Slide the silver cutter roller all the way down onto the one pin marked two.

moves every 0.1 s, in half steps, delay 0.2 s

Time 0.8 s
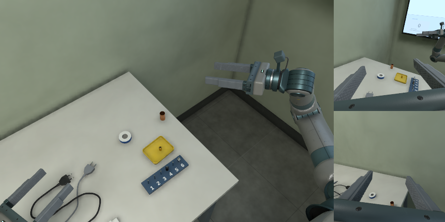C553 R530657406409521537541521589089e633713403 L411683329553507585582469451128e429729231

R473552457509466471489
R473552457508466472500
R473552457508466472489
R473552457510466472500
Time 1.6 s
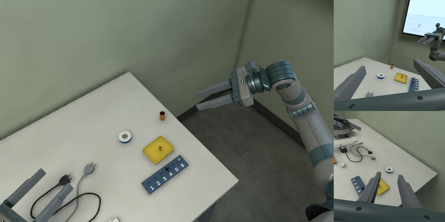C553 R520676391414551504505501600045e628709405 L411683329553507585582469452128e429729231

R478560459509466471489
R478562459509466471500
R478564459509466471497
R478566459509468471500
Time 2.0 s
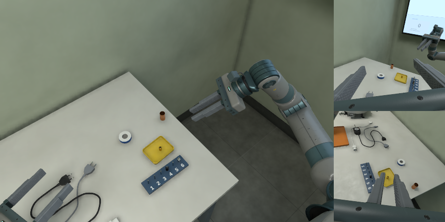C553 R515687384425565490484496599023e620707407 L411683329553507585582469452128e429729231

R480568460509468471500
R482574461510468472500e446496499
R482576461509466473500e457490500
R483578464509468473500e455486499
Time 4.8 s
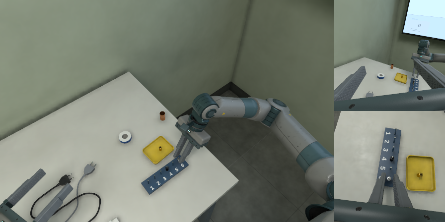C553 R504736368466591474440500580020e600713404 L411683329553507585582469451128e429729231

hold
hold
hold
R502498501500500500480
hold
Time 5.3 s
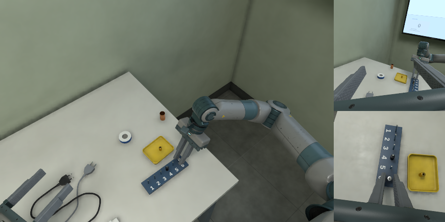C553 R504739368466590474440500580020e601715403 L411683329553507585582469451128e429729231

hold
hold
R501496498
R501490498
R503480499
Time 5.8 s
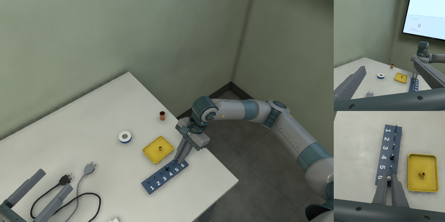C553 R504739368466591474440500580011e601715403 L411683329553507585582469451128e429729231

R503472499
R503464499
R501458498
R496454495
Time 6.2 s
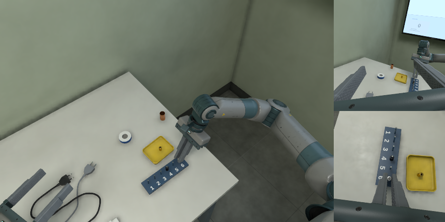C553 R504736368466591474440500580011e600713404 L411683329553507585582469451128e429729231

R484454487
R464460470
R441476453
R421488440
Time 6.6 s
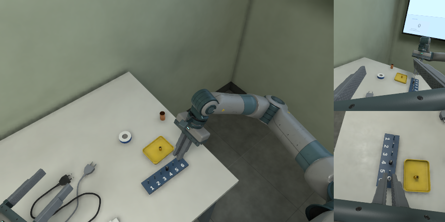C553 R502728367466591474440500580011e597709405 L411683329553507585582469451128e429729231

R413496434
R420500438
R433510447
R454516462
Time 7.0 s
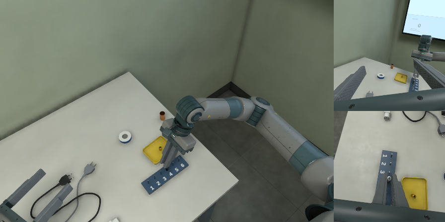C553 R488726357467591474440501580011e582706402 L411683329553507585582469452128e429729231

R475518478
R489516490
R497510496
hold
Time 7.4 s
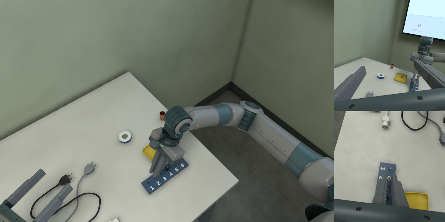C553 R480729351466591474440500580011e572707398 L411683329553507585582469451128e429729231

hold
hold
R504500500
hold
R504502502
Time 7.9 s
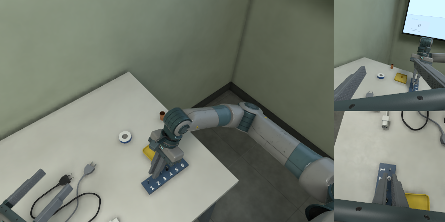C553 R479730350466591474440500580011e571708397 L411683329553507585582469451128e429729231

R504504502
R503506499
R503506499
R503506499
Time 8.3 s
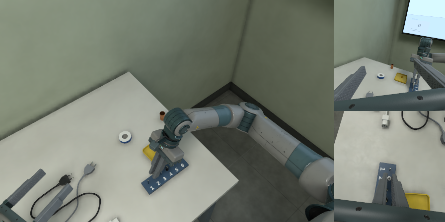C553 R479731351466591474440500580011e572709397 L411683329553507585582469451128e429729231

R503508499
R503510499
R503512499
R503512499
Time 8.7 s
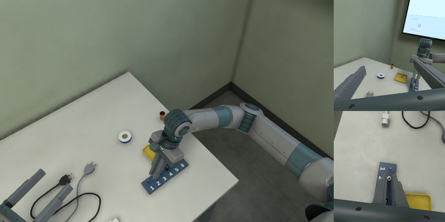C553 R479733350466591474440500580011e572710397 L411683329553507585582469451128e429729231

R503512499
R503512499
R503512499
R503510499
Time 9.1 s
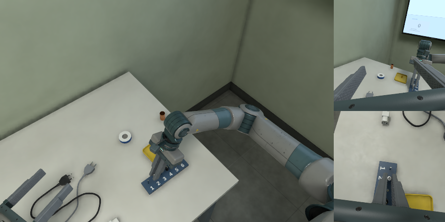C553 R479735350466591474440500580011e573711397 L411683329553507585582469451128e429729231

R503510499
R503510499
R503510499
R503508499
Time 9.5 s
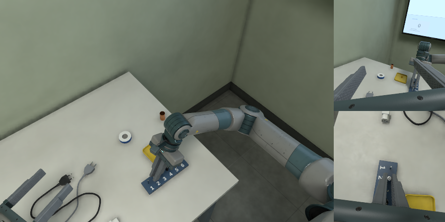C553 R479738350466591474440500580011e573712397 L411683329553507585582469451128e429729231

R503506499
R503504499
hold
hold
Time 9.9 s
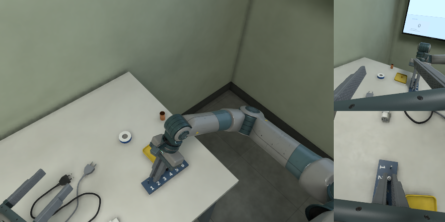C553 R479739350466590474440500580011e574713396 L411683329553507585582469451128e429729231

R503502499501500498510
R503502499501500498509
hold
hold
R503492499
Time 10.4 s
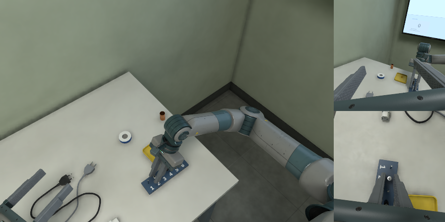C553 R479740350467591475440500580020e574714396 L411683329553507585582469451128e429729231

R503480499
R502460501
R502438501
R507416504
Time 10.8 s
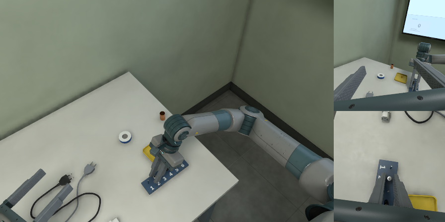C553 R480739350467591475440500580020e573713396 L411683329553507585582469451128e429729231

R514396507e484446510
R519396510
R519410510
R514438507
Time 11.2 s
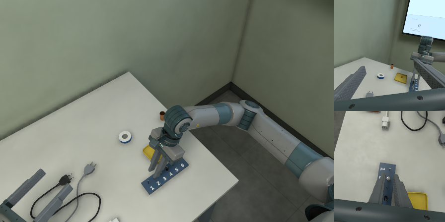C553 R480726351466591475440500580020e571705398 L411683329553507585582469451128e429729231

hold
R504488502
hold
hold
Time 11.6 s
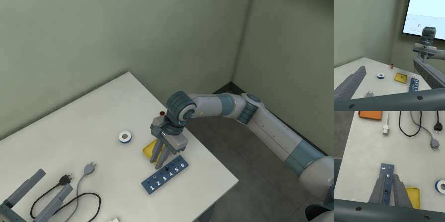C553 R482713352466591475440500580020e570698399 L411683329553507585582469451128e429729231

hold
hold
hold
hold
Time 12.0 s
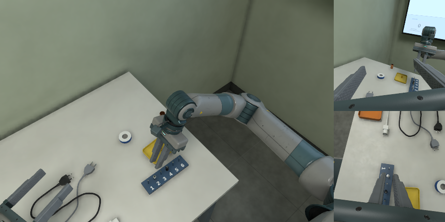C553 R482713353467591475440500580020e570697399 L411683329553507585582469451128e429729231

hold
hold
hold
hold
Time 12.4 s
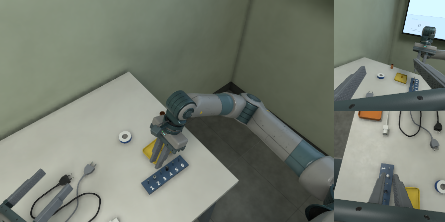C553 R482713353467591475440500580020e570697399 L411683329553507585582469451128e429729231

hold
hold
hold
hold
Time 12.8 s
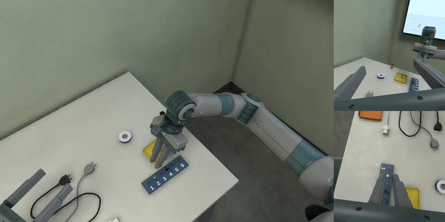C553 R482713353467591475440500580020e570697399 L411683329553507585582469451128e429729231

done
